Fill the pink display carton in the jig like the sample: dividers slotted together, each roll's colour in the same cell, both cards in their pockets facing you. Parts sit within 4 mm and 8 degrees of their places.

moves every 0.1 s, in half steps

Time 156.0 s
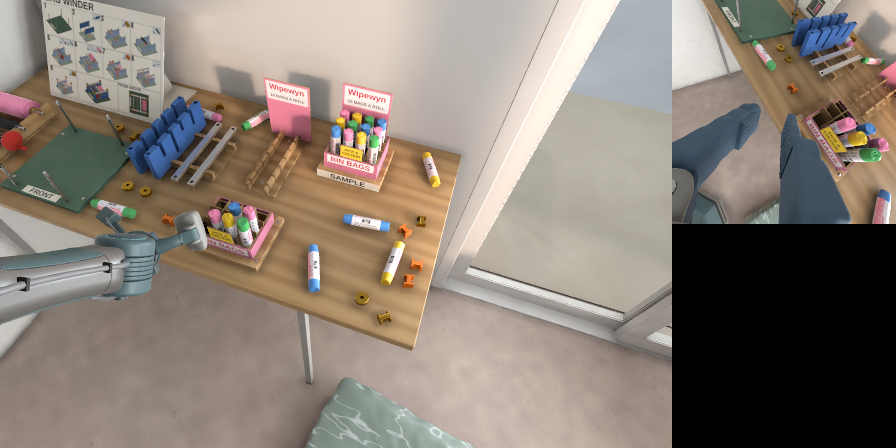C554 R412669365472572563590498543031e415556258

B508560500
B508557500
B507554500
B506551500
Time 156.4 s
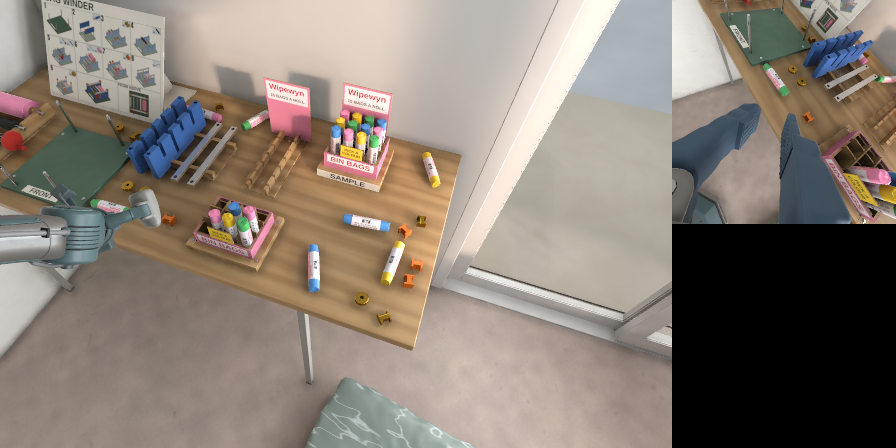C554 R390670377472572563590498543031e394556269

B506548500
B506544500
B506540500
B505537500
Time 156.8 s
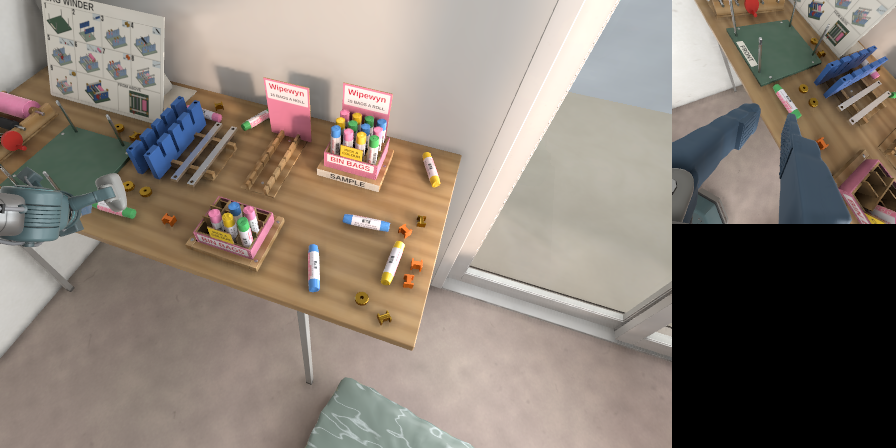C554 R372669385472572563590498543031e376556278

B504533500
B504529500
B504525501
B503522500
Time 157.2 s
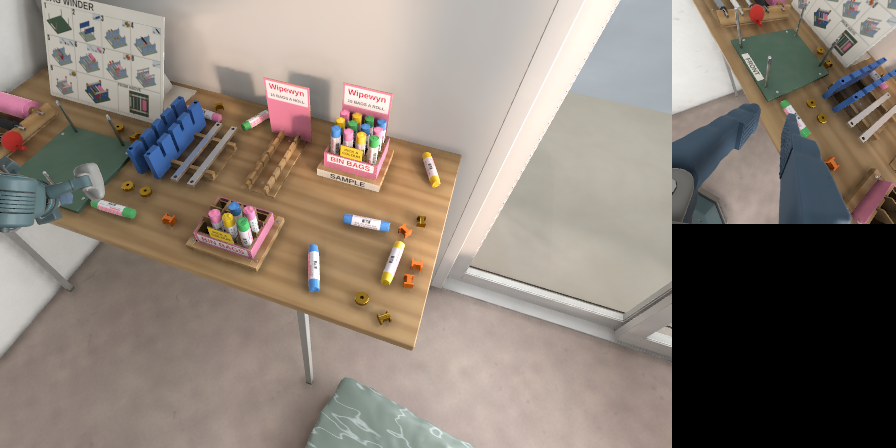C554 R361669391472572563590498543031e365556284

B502518500
B502513500
B501509500
hold
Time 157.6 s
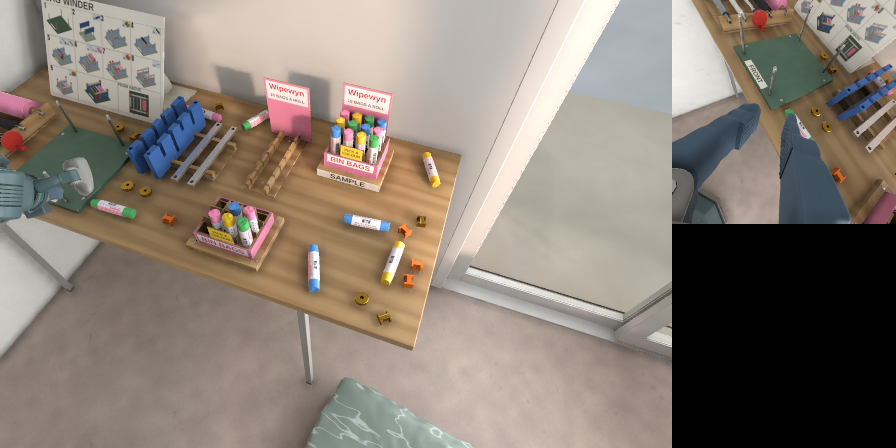C554 R356669394472572563590498543031e360556287

hold
hold
hold
hold
hold
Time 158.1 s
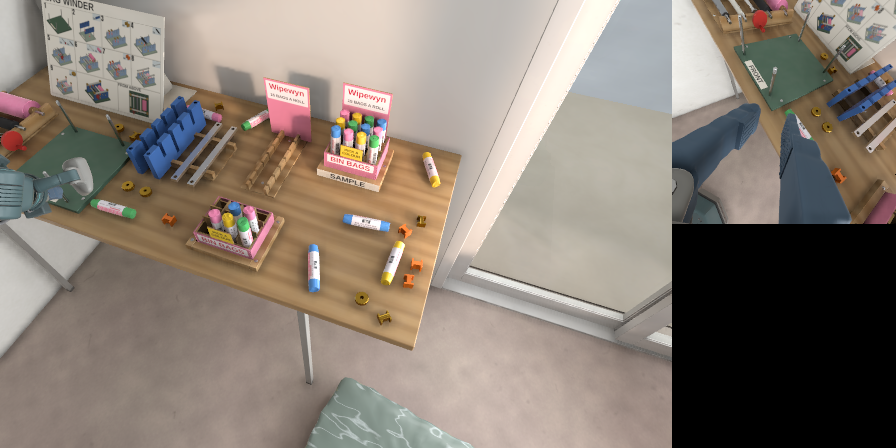C554 R355669394472572563590498543031e359556287

B505499500
B513497500
B522495500
B531493501
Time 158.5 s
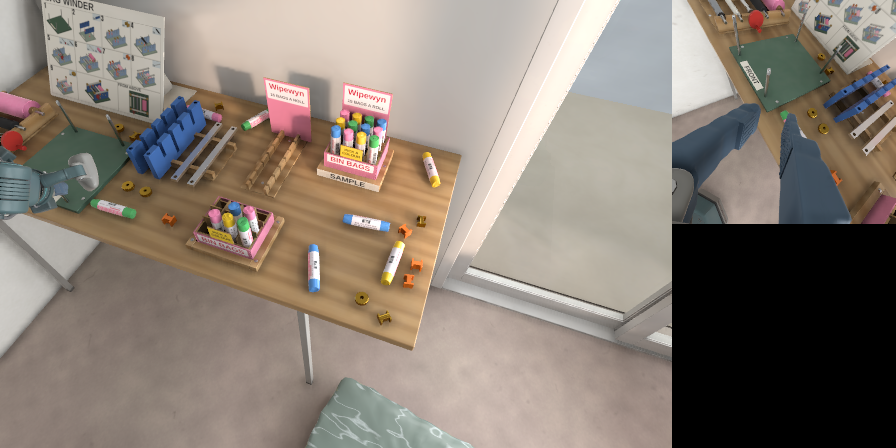C554 R358669398472572563590498543031e362556291

B539491501
B547489501
B554487500
B559486500
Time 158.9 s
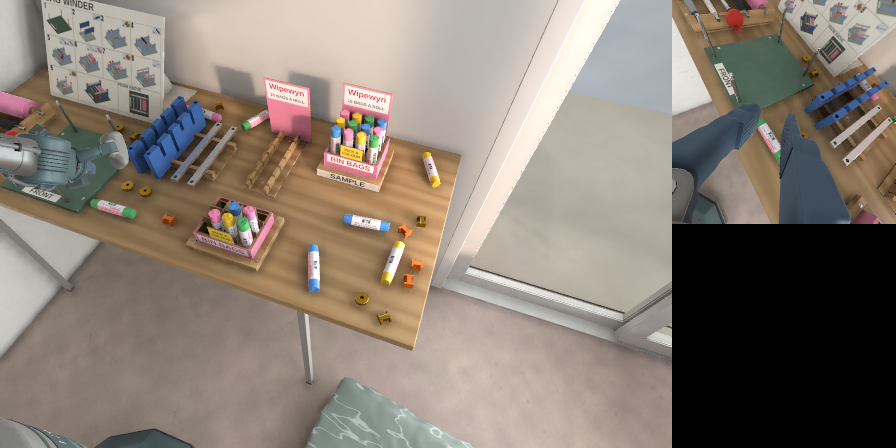C554 R368669415472572563590498543031e373556308

B563485501
B567484501
B569484501
B569484501
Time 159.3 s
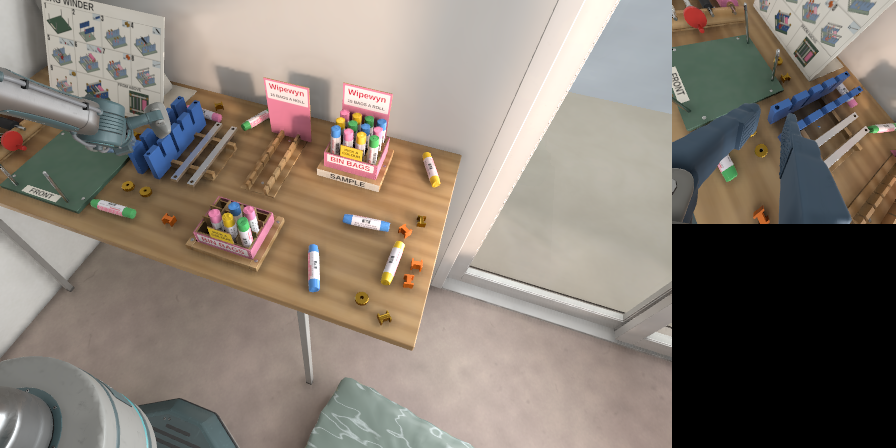C554 R384669439471572563590498544031e388556332

B569484501
B567484501
B563485501
B559486501
